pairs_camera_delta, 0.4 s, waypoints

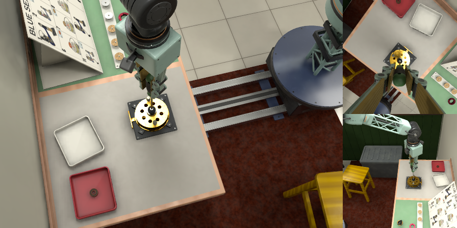R -55 -75 945, -3 39 92, -73 -63 25, 29. Camera 1050, 3 -39 -92

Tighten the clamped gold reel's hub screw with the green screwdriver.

position x=-1 y=-1 z=-3 rotation rx=+0.5 ry=-6.6 rz=-15.5 grip=-28
